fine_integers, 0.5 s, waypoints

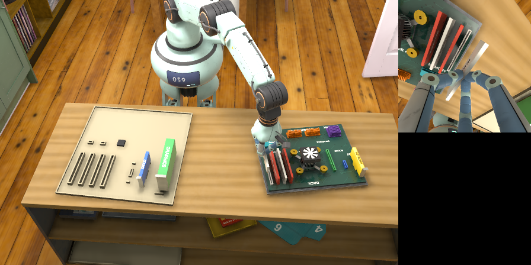R 595 334 124, 0 -1 -100, 15 -99 1, 1, tips 0 -11 145, 4 5 145, -6 6 143. Base. Camera 1472 231 1176, -67 -9 -74, -8 100 -4
59460,33443,12431,31247,2431,-64,73,0,-1081,14525,360,533,14510,-552,559,14342,0,0,0

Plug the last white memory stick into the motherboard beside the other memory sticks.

59383,35298,8185,31287,2470,-28,5557,0,2822,11072,-3615,-2121,9023,3288,-1897,9368,2,-5,0
